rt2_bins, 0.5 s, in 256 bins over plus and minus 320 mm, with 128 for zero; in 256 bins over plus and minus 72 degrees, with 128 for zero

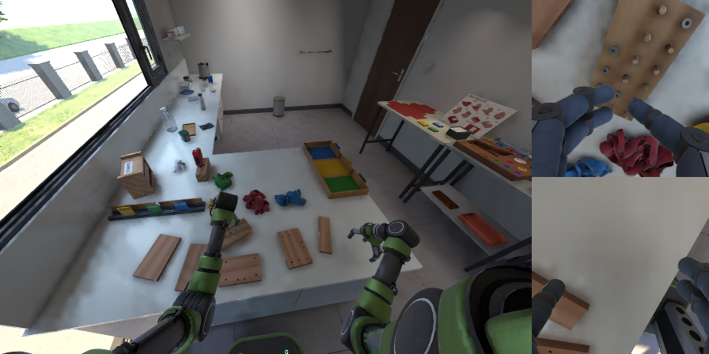R 440 -485 914, 0 0 -100, -89 -45 0, 106, tips 0 -62 145, 12 61 147, -12 61 147. L 609 104 947, 3 -20 -98, 68 72 -12, 13, tips 0 16 145, 12 -14 147, -12 -14 147. Base. Head -6 43. Camera 116 -10 1710, 72 -7 -69, -10 -99 0

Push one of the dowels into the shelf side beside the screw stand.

0 128 128 128 128 128 128 41 128 128 128 128 128 128 128 128 128 115 152 120 146 127 99 229 128 128 128 128 128 128 128 128 128 128 128 128 128 128
